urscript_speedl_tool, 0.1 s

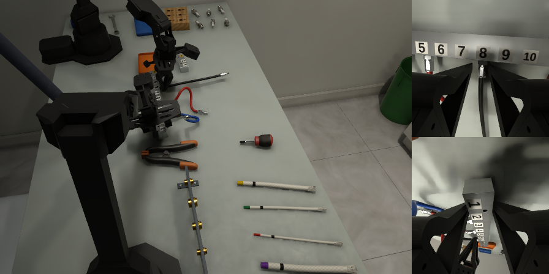R -135 650 598, 8 90 43, -97 18 -19, 30. L -139 643 770, -5 99 -13, -20 12 97, 23. Camera 672, 0 76 65, 100 0 0

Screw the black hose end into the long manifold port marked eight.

speedl(in_tool([0.000, 0.000, 0.000, 0.00, 0.00, 0.00]), a=5) # right
rq_move(156) # right
speedl(in_tool([-0.006, 0.001, 0.001, -1.22, -0.08, -0.29]), a=5) # left
rq_move(165) # left
